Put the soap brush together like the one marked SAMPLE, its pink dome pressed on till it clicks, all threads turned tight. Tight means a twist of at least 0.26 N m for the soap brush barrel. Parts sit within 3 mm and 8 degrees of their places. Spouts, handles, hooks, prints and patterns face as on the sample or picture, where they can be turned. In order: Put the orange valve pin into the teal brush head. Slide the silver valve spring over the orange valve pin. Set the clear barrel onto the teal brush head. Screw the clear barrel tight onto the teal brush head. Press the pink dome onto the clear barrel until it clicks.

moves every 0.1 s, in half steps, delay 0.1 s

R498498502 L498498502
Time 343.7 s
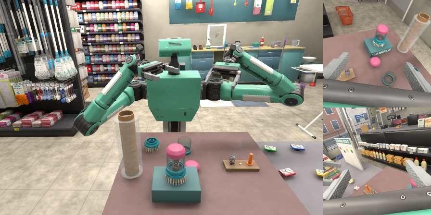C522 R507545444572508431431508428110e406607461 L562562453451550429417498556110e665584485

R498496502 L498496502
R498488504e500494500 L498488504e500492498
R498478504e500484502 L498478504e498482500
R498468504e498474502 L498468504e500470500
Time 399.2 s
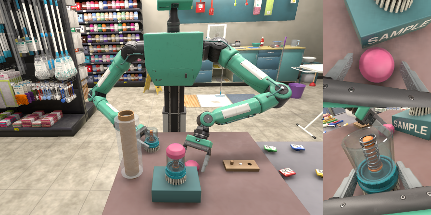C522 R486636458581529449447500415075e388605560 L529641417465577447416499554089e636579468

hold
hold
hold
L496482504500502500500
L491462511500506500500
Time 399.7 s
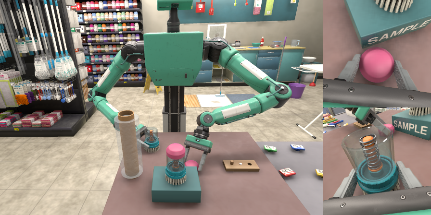C522 R486636458581529449447500415075e388605560 L529641417465577447416499554065e636579468

L480436523500512500500e501468480
L466418536500520498500e498458472
L453402545500526498500e492456468
L444400554500528500500e484456465
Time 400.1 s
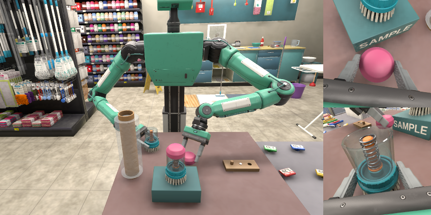C522 R487636457581529449447500415075e388605560 L525629421461577450421500561065e637573465

L432412565500528500500e469464460
L423430576500528500500e453478459
L414454584500530500500e437492458
L410474588500530500500e425506461
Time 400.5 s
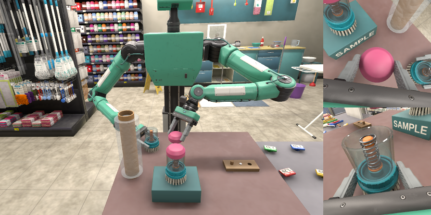C522 R486636458581530449447500415075e388605560 L511611434452577459435500576065e630566457

L410488590500528500500e417516466
L414498586500526500500e414518472
L429504571500522500500e428516479
L449508552500516502500e447514490
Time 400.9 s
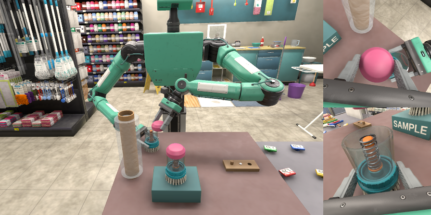C522 R486636457581529449447500415075e388605560 L492608452445577470452500588065e613568449

L472516532
L489520517500504500500
L499514508500502500500
hold
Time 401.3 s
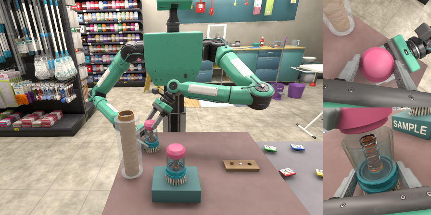C522 R486636458581529449447500415075e388605560 L484611459442577474459500591065e605571448

hold
L502498502
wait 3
L504498502
hold
hold
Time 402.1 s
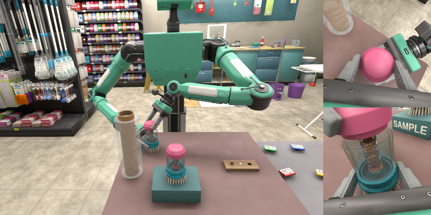C522 R486636458581529449447500415075e388605560 L484612460442577474459500591065e605572448

hold
L502504502
L502510500
L504514500
L504514502
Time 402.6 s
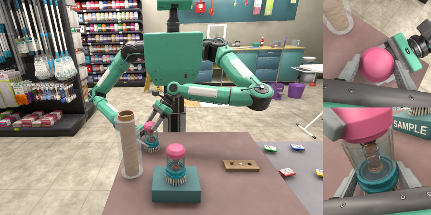C522 R486636458581529449447500415075e388605560 L484614459442577474459500591065e605573449

L502512504
L502516502
L502514500
L504516500
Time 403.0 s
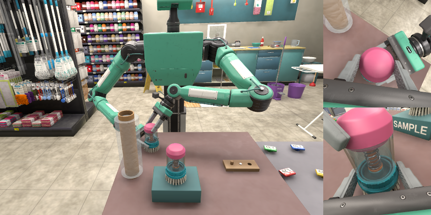C522 R486636458581529449447500415075e388605560 L484616460441577474460500592065e605575450

L504518500
hold
hold
L504522500
L504524500
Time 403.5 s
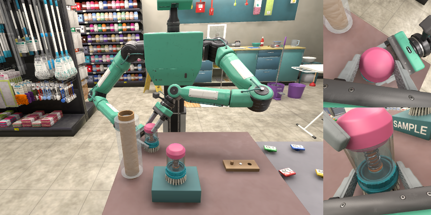C522 R486636458581529449447500415075e388605560 L484616460441576474460500592065e606575450

L504528500
L504532500
hold
hold
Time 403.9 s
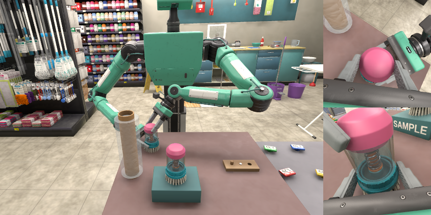C522 R486636458581529449447500415075e388605560 L484616460440576474460499592065e606575450

L504524500
L504514500
L504506502
L502500502e493490492
L504498502
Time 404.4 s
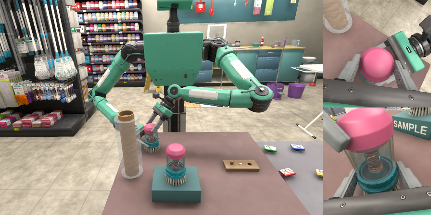C522 R486636458581529449447500415075e388605560 L484616460441576474460499592065e606576450

hold
hold
hold
L502496502
L502496502
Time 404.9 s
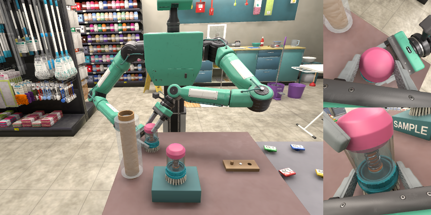C522 R487636458581529449447501415075e388605560 L484616460441577474460500591065e606574450

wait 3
L504500502
hold
R500500502500500502527 L504500502500500498528
hold
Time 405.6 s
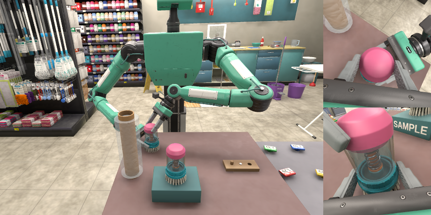C522 R486636458581529449447501415075e388605560 L484616460441577475460499592065e605574450

hold
L500498504
hold
hold
